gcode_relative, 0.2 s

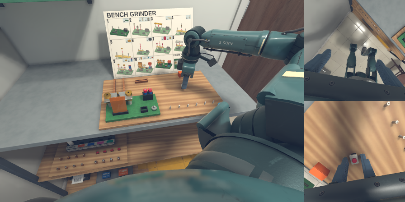R 376 -490 40, 0 1 -100, -58 81 0, 30. L 376 179 340, 0 0 -100, 0 -100 0, 110. Base. Head -40 46. Camera 91 -52 442, 53 -45 -72, -65 -76 0

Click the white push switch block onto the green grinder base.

T1 G91 G1 X0.6 Y-0.3 Z-2.3
